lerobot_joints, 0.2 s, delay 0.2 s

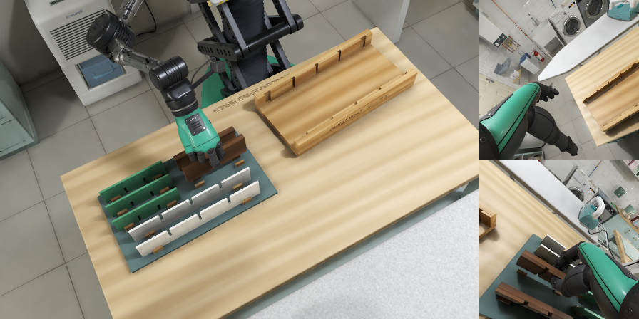R joints 48 61 -18 95 59 -78 15, 581 -406 90, 1 1 -100, 100 -2 0, 10, tips 15 33 124, 24 58 126, 7 58 125, -10 40 61, -21 40 55. L joints 133 45 -72 102 90 -105 56, 457 149 385, 0 0 -100, -100 0 0, 96, tips 15 12 123, 21 -106 124, 4 -106 125, -13 -107 122, -28 -104 102. Torso joints 205. Camera 1148 -562 1038, -48 18 -86, 50 86 -9
{"right_j1.pos": 48.3, "right_j2.pos": 61.1, "right_j3.pos": -18.2, "right_j4.pos": 95.4, "right_j5.pos": 58.8, "right_j6.pos": -78.0, "right_j7.pos": 15.3, "right_grip.pos": 10, "right_thumb_x.pos": 15.1, "right_thumb_y.pos": 33.3, "right_thumb_z.pos": 124.2, "right_index_x.pos": 24.4, "right_index_y.pos": 57.6, "right_index_z.pos": 125.9, "right_middle_x.pos": 6.7, "right_middle_y.pos": 58.3, "right_middle_z.pos": 125.4, "right_ring_x.pos": -9.8, "right_ring_y.pos": 40.0, "right_ring_z.pos": 61.0, "right_little_x.pos": -20.9, "right_little_y.pos": 40.1, "right_little_z.pos": 55.0, "left_j1.pos": 132.6, "left_j2.pos": 45.5, "left_j3.pos": -71.9, "left_j4.pos": 101.9, "left_j5.pos": 90.1, "left_j6.pos": -105.4, "left_j7.pos": 56.0, "left_grip.pos": 100, "left_thumb_x.pos": 15.1, "left_thumb_y.pos": 12.0, "left_thumb_z.pos": 123.1, "left_index_x.pos": 21.1, "left_index_y.pos": -105.7, "left_index_z.pos": 124.2, "left_middle_x.pos": 4.0, "left_middle_y.pos": -106.2, "left_middle_z.pos": 125.3, "left_ring_x.pos": -12.5, "left_ring_y.pos": -106.9, "left_ring_z.pos": 121.6, "left_little_x.pos": -28.1, "left_little_y.pos": -104.4, "left_little_z.pos": 102.2, "t1.pos": 205.4}

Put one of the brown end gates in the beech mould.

{"right_j1.pos": 56.5, "right_j2.pos": 57.6, "right_j3.pos": -22.1, "right_j4.pos": 99.9, "right_j5.pos": 50.7, "right_j6.pos": -89.6, "right_j7.pos": 30.6, "right_grip.pos": 0, "right_thumb_x.pos": 16.1, "right_thumb_y.pos": 45.2, "right_thumb_z.pos": 121.0, "right_index_x.pos": 23.0, "right_index_y.pos": 50.9, "right_index_z.pos": 123.8, "right_middle_x.pos": 6.2, "right_middle_y.pos": 52.4, "right_middle_z.pos": 123.1, "right_ring_x.pos": -9.8, "right_ring_y.pos": 41.0, "right_ring_z.pos": 58.0, "right_little_x.pos": -21.2, "right_little_y.pos": 40.9, "right_little_z.pos": 51.8, "left_j1.pos": 132.5, "left_j2.pos": 45.5, "left_j3.pos": -71.9, "left_j4.pos": 101.9, "left_j5.pos": 90.1, "left_j6.pos": -105.4, "left_j7.pos": 56.1, "left_grip.pos": 100, "left_thumb_x.pos": 15.1, "left_thumb_y.pos": 12.0, "left_thumb_z.pos": 123.1, "left_index_x.pos": 21.1, "left_index_y.pos": -105.7, "left_index_z.pos": 124.2, "left_middle_x.pos": 4.0, "left_middle_y.pos": -106.2, "left_middle_z.pos": 125.3, "left_ring_x.pos": -12.5, "left_ring_y.pos": -106.9, "left_ring_z.pos": 121.6, "left_little_x.pos": -28.1, "left_little_y.pos": -104.4, "left_little_z.pos": 102.2, "t1.pos": 205.5}
